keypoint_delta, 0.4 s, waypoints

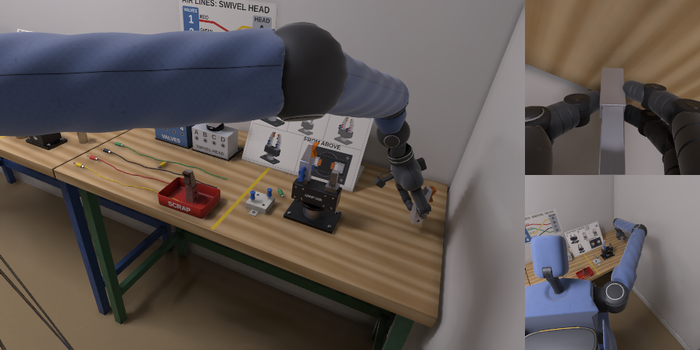R 464 588 788, 50 87 4, -7 0 100, 21, tips 0 -23 176, 15 20 178, -15 21 178. Base. Camera 673, 3 54 84, 100 -5 0

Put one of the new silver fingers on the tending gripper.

R493434498474514526456520491t500519492i500483494m500485495 B500500500
